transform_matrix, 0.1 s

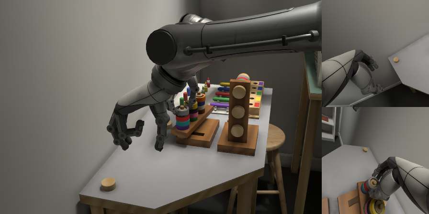R 576 143 120, -1 1 -100, 77 64 0, 38, tips 14 22 134, 25 77 136, 7 77 135, -11 47 60. L 558 501 208, 0 0 -100, -100 -8 0, 53, tips 13 -16 134, 26 -85 136, 7 -85 136, -11 -43 71. Base. Camera 317 1044 558, 31 -85 -42, -95 -32 -5
right matrix: -0.640 0.769 -0.011 0.576 0.769 0.640 0.011 0.143 0.016 -0.001 -1.000 0.120; gripper: 0.038; thumb: 0.014 0.022 0.134; index: 0.025 0.077 0.136; middle: 0.007 0.077 0.135; ring: -0.011 0.047 0.060
left matrix: 0.083 -0.997 0.002 0.558 -0.997 -0.083 0.004 0.501 -0.004 -0.002 -1.000 0.208; gripper: 0.053; thumb: 0.013 -0.016 0.134; index: 0.026 -0.085 0.136; middle: 0.007 -0.085 0.136; ring: -0.011 -0.043 0.071
base: 0.000 0.000 0.000

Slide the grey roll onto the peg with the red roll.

right matrix: -0.619 0.785 -0.011 0.587 0.785 0.619 0.010 0.138 0.015 -0.003 -1.000 0.133; gripper: 0.048; thumb: 0.013 0.017 0.134; index: 0.025 0.083 0.135; middle: 0.007 0.083 0.135; ring: -0.011 0.046 0.063
left matrix: 0.083 -0.997 0.002 0.558 -0.997 -0.083 0.004 0.501 -0.003 -0.002 -1.000 0.208; index: 0.026 -0.084 0.136; middle: 0.007 -0.084 0.136
